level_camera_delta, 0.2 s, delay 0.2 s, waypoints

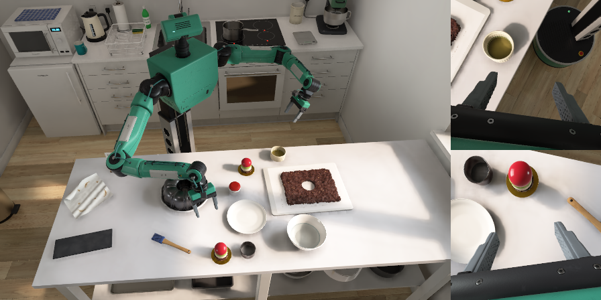R -112 1244 808, 16 94 -31, -90 0 -44, 80. L 342 1222 1419, -46 87 -19, -37 1 93, 80. Base. Camera 1443, -2 73 69, 100 2 0

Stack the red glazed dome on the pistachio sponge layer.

done
